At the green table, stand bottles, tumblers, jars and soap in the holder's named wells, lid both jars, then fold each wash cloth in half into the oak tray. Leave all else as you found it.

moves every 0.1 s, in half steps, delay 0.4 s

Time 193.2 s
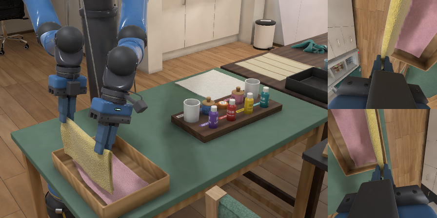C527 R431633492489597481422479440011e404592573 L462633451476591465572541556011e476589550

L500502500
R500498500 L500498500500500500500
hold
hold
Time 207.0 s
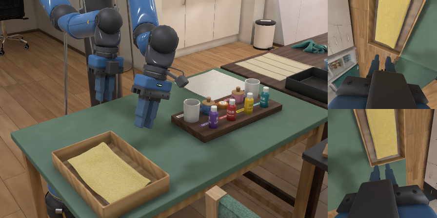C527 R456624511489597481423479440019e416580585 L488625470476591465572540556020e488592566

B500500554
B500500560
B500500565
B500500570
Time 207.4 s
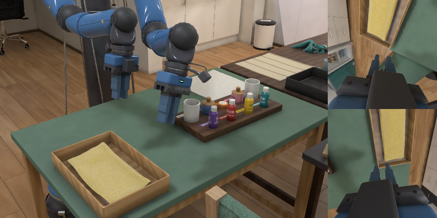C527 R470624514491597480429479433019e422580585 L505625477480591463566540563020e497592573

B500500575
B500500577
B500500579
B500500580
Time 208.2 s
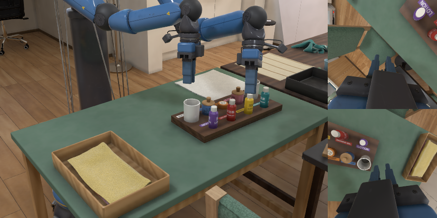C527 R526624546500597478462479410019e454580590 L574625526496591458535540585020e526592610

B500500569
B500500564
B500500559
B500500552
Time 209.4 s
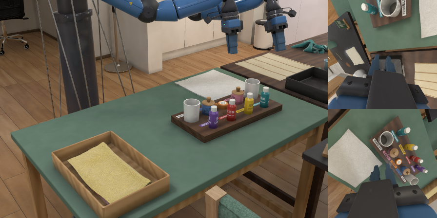C527 R571624616511597481516479403019e487580617 L622625625519591462485541590020e538592672

hold
hold
hold
hold
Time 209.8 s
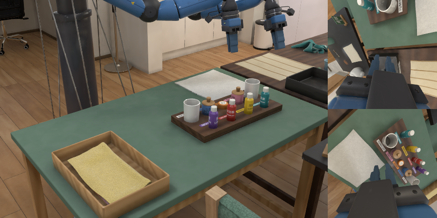C527 R572624621512597481519479404019e488580618 L623625631520591463482541590020e537592674

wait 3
R497502502500498500534 L495502503500498500534
R492504502 L492506507503498501500
R489508504501496502500 L488508511504496503500
R487512505503494501500 L484510516504494503500
R482516508504492503500 L478516522504494503500
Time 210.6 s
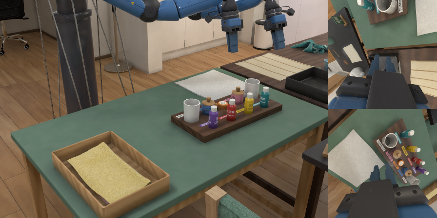C527 R572624621512597481519479404019e488580618 L623625631520591463482541590020e537592674

R477520508504492503500 L472522525506492503500
R474524510504490503500 L468524529507490505500
R470528512505488504500 L463526532508490507500
R467530514505486504500 L457532538509486509500
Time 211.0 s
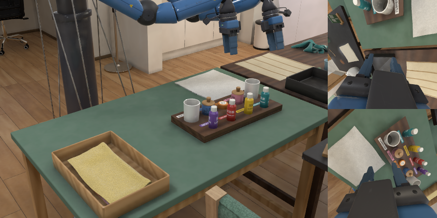C527 R570627622512598483522481405053e486583618 L620627634520592466478538590054e535595675

R462534514505484504500 L454536541509484509500
R460538515506482506500 L452538545511484508500
R461538517506482506500 L447538545512484509500
R461538517504484507500 L446538544510484510500
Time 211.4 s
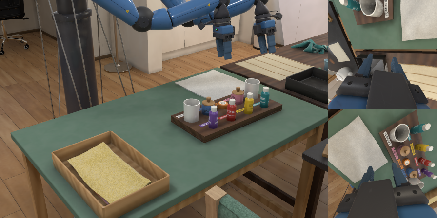C527 R565632624511598486530484406053e481589617 L614632640519594472471533590054e529600677

R461540517504484507500 L446540544510484510500
R463542516506484506500 L448542543510486513500
R467546514505484504500 L453546540509486511500
R469550515503486505500 L458550535509486509500
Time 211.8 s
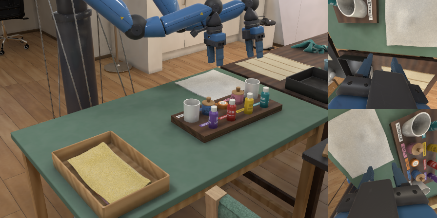C527 R555641628508599492544489411053e474597617 L601641651515597483457522587054e520608680

R474552515503490505500 L462552530509488509500
R479550512503492505500 L468550525508492510500
R483548510504492503500 L475548521507492508500
R486542508504494503500 L479542516506494506500
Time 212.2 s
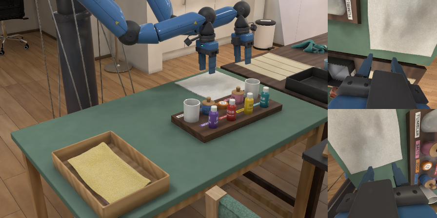C527 R547651631505600496555494417053e468602617 L591651660509599491445512583054e512613683

R487536505501494502500 L480536513505496504500
R489528504501496502500 L484528511504496503500
R491524505501496502500 L487522510504496503500
R495516503 L492516507
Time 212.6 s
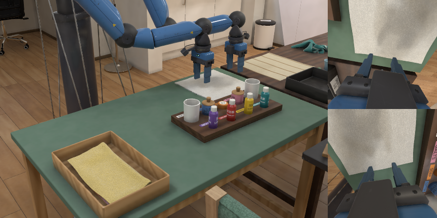C527 R543662634501600499560498420053e464605617 L584662665503600497439504579054e506616685

R497510502 L496512505501498502500
R498506501 L497506502
hold
hold
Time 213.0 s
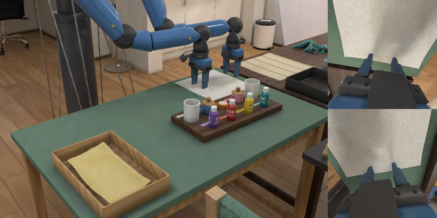C527 R541668635500600499563499422053e463606617 L581668667501600500437500578054e503617686

hold
R498504501 L500504500
R499510503 L498510501
R499514503 L498514501
R499514503 L497516504
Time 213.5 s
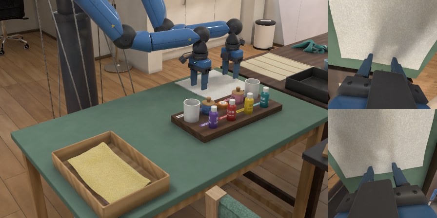C527 R540669635500600499563499422053e463606617 L580670668500600500436500577054e503617686

R498514501 L499512503
R500510500 L500508500
R500508500 L500506500
R500506500 L500508500
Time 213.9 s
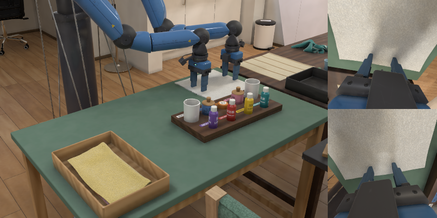C527 R540672636500600499563500422053e463606617 L580672668500600500436500577054e502617686

R500506500
hold
hold
R500506500501500502497 L500506500500500500497
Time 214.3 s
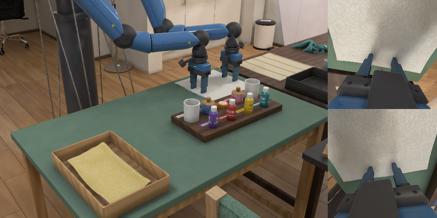C527 R540674636500600499563499422053e463606617 L580674668501600500436500577054e502617686

hold
hold
hold
R500506500500500500497 L500506500501500502497
hold
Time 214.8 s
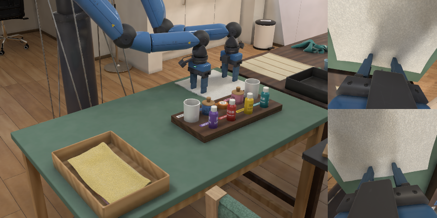C527 R540674636500600500563500422053e463606617 L580674668501600500436500577054e502617686

R500506500500500500497 L500508500500500500497
hold
R500506500500500500497 L498506501501500502497
hold
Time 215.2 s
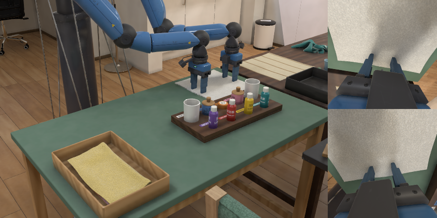C527 R540674636500600500563500422049e463606617 L580674668501600501436500577050e502617686

R499506498500500500497 L500508500498500501497
hold
R500506500500500500497 L498506501501500502497
hold
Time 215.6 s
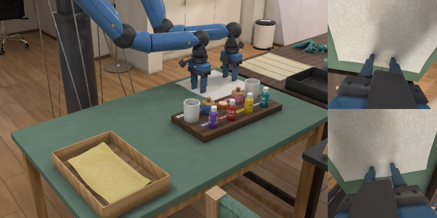C527 R540674636500600500563500422045e463606617 L580674668501600501436500577046e502617686

R499506498499500503497 L500508500500500500497
hold
R499506498500500500497 L498506501501500502497
hold
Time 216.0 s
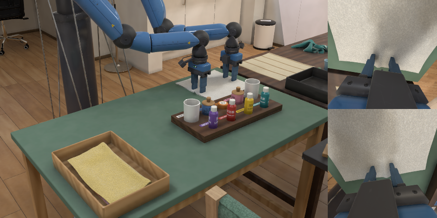C527 R540674636500600500563500422041e463606617 L580674668500600501436500577042e502617686

R500506500500500500497 L500508500500500500497
hold
R499506498500500500497 L498506501500500500497
hold
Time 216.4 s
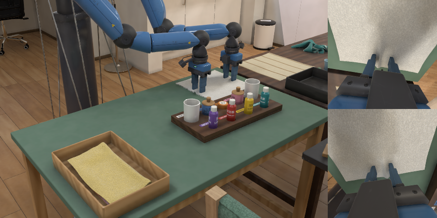C527 R540674636500600500563500422037e463606617 L580674668500600501436500577038e502617686

R499506498499500503497 L500508500501500502497
hold
R499506498500500500497 L500506500501500502497
hold
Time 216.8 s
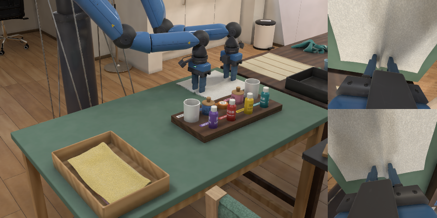C527 R540674636501600500563500422033e463606617 L580674668501600500436500577033e502618686

R498506501500500500497 L498508501500500500497
hold
R499506498498500501497 L498506501498500501497
hold
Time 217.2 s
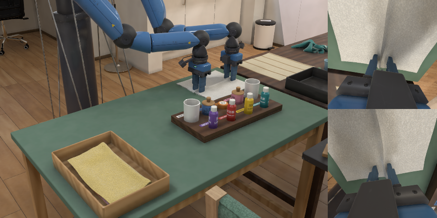C527 R540674636500600500563500422028e463606617 L580674668501600501436500577029e502617686

R499506498501500502497 L498508501501500502497
hold
R499506498500500500497 L500506500501500502497
hold
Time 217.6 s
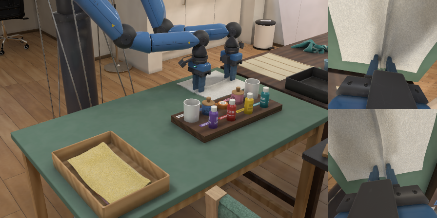C527 R540674636500600499563499422024e463606617 L580674668501600500436501577025e502618686

R498506501498500501497 L500508500500500500497
hold
R497506499501500502497 L498506501500500500497
hold
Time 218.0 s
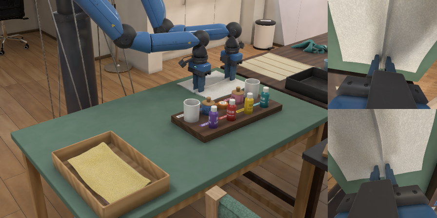C527 R540674636500600500563500422020e463606617 L580674668500600501436500577021e502617686

R497506499500500500497 L500508500501500502497
hold
R498506501 L498506501500500500497
hold
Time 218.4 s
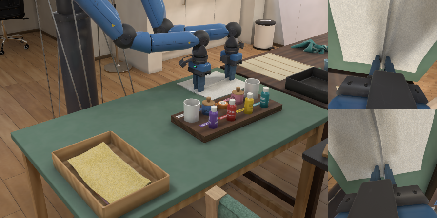C527 R540674636500600500563500422016e463606617 L580674668501600501436500577017e502618686

L500508500498500501497
hold
hold
hold
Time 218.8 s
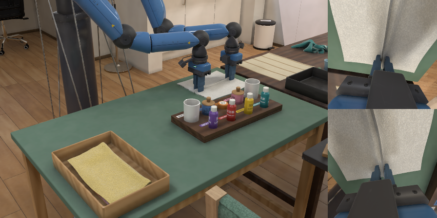C527 R540674636501600500563499422015e463606617 L580674668501600501436500577014e502618686

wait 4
R498506501501500502495 L498508501501500502497
L498508501501500502497
L500508500500500500497
R498506501499500503497 L500508500500502500505
L498508501500502500505
R498506501500500500497
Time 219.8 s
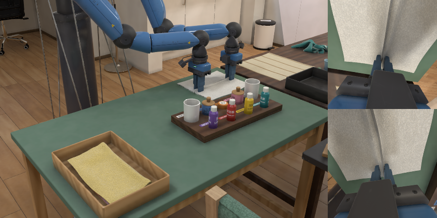C527 R540674636501600500563499422015e463606617 L580674668501600500436500577012e502617686

L498508501499500503505
hold
hold
R498506501501500502497
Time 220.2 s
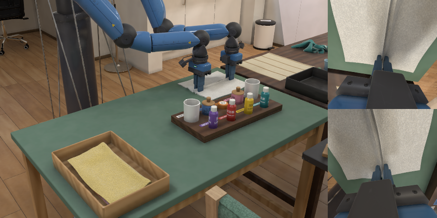C527 R540674636500600499563500422011e464605617 L580674668501600501437500577009e502618686

R498506501501500502505
R499508498498500501505
hold
hold
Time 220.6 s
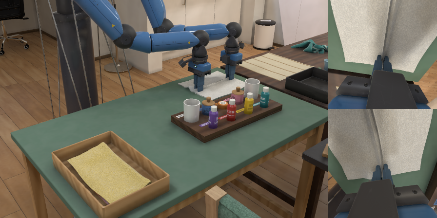C527 R540673636501600500563499422009e463606617 L580674668501600500437500577008e502617686

R497506499501500502500
L500506500500500500504
R499502498500500500504 L498502501
R499494498498500501500 L498496501
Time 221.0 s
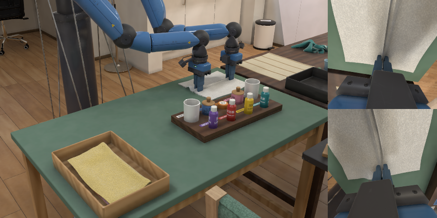C527 R540673636500600499563499423008e463606617 L580674668501600500437500578008e502617686

R499486498498500501504 L500486500497500499500
R500476500497500499500 L500476500
R498468501 L500468500496498497500
R497464499496500497500 L501464502495498496500
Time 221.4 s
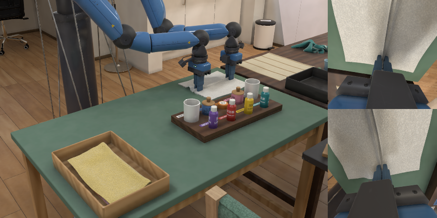C527 R540673636500600500563500423006e463606617 L580673668501600500437501578008e502618686

R497464499 L501464502495500496500
R499464498497500499500 L500464500496500497500
R499466498497500499500 L502464499497500495500
R499466498498500497500 L503464498496500493500
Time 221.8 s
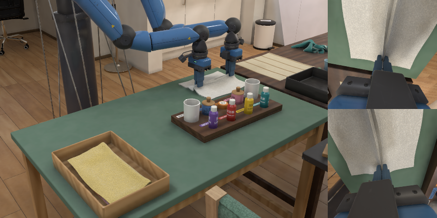C527 R540667636501600498563498423005e462606617 L580668668502600497436503577008e501618687

R501462497497502495500 L503462496494500494500
R503458496495502496500 L504458495493502492500
R503456494495502496500 L508454493492502490500
R503454494496502493500 L507454492491500489500
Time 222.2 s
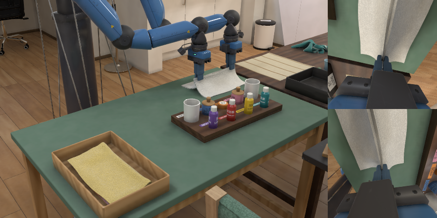C527 R540659636503600496563495423005e461607617 L580660668506600495437508577008e500618687

R505454493496502493500 L509454491491500489500
R503458494497502495500 L509456491491502489500
R503464494497500495500 L507462492492502490500
R502470495497500495500 L504472495493500492500
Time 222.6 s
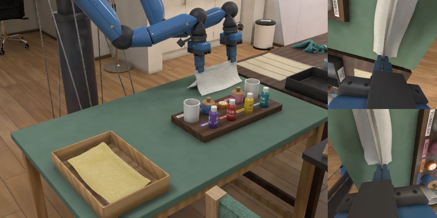C527 R541650635507600494562491422005e461607618 L581650667512599489438516577008e500618688

R503478496 L505480497496500493500
R501486497499502498500 L503486498
L502492499499500498500
hold
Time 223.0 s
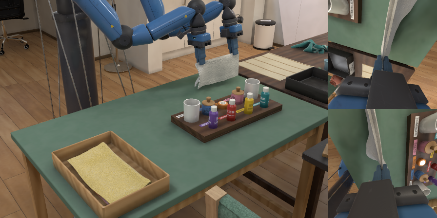C527 R542642633511599492561487422005e461607618 L582642665518597484440524577008e500618688

hold
hold
hold
hold
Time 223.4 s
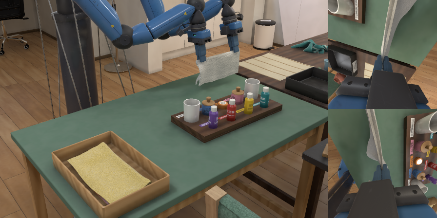C527 R542638633513599491560485421005e461607618 L583639664521596482441527576008e501618688

hold
hold
hold
hold
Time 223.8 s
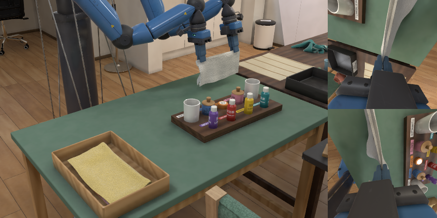C527 R542638633513599491560485421005e461607618 L583639664521596482441527576008e501618688

hold
hold
hold
hold
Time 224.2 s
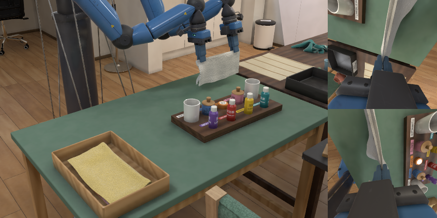C527 R542638633513599491560485421005e461607618 L583639664521596482441527576008e501618688

hold
hold
hold
hold
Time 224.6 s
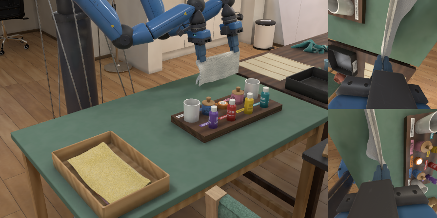C527 R542638633513599491560485421005e461607618 L583639664521596482441527576008e501618688

hold
hold
hold
hold
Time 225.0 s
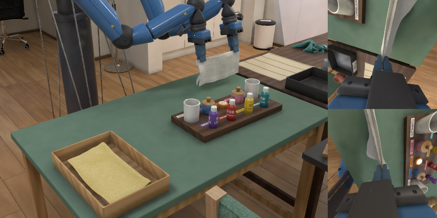C527 R542638633513599491560485421005e461607618 L583639664521596482441527576008e501618688

hold
hold
hold
hold
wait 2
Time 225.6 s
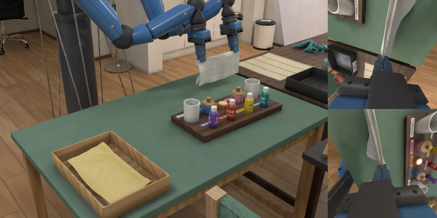C527 R542638633513599491560485421005e461607618 L583639664521596482441527576008e501618688

R501494497497500499500 L503494496499500498500
R503490496 L506490494
R505486493499502498500 L509482491500502496500
R508482489500504496500 L511474487500504491500
R509478488502504492500 L514464483502504487500
R510476485503504489500 L515456478504504486500
R513476482502506487500 L518450471503506485500
R516474480502508487500 L524452468503506485500
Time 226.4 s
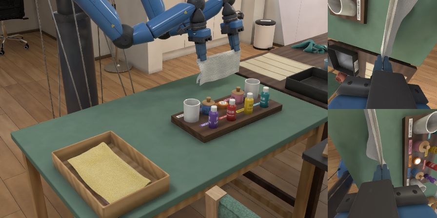C527 R543637632514599490559484421005e462606618 L584637663522596482442528576008e502618688

R519474476500508491500 L526458465502508487500
R521472472499510494500 L530462460499508489500
R525472470498510497500 L533466456498508492500
R524472468496510500500 L534470454498510497500
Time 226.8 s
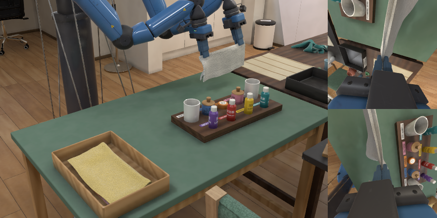C527 R545632629521597491555481419005e462607617 L587627658531594483448532579007e505616685

R524472468496512500500 L534474454496512497500
R525472468496512500500 L534476454496510497500
R525472468495510503500 L534476454496510500500
R524474468495510503500 L535480453496510500500
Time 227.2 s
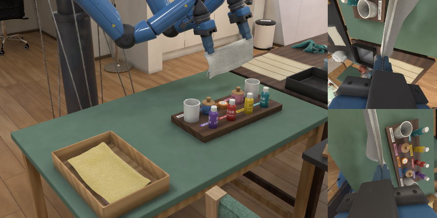C527 R550626623526596489548478415005e465605615 L594619649537591481455535582007e511613681

R525476468496512505500 L535484453496510500500
R525478468496512505500 L535486453497510502500
R527478467494510506500 L536488450497510502500
R527480467495510507500 L536490450497510502500
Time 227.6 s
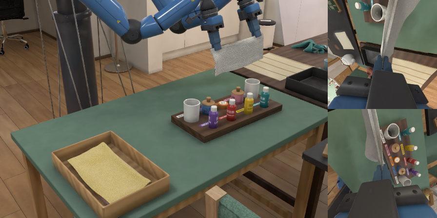C527 R556620616523596484541475412005e472599614 L601614639535591476462537584007e520607676

R527480467497512506500 L534492451497510504500
R527480467497512506500 L534492451497510504500
R527480467497510506500 L536492450497510502500
R527482467497510506500 L534490451497510502500
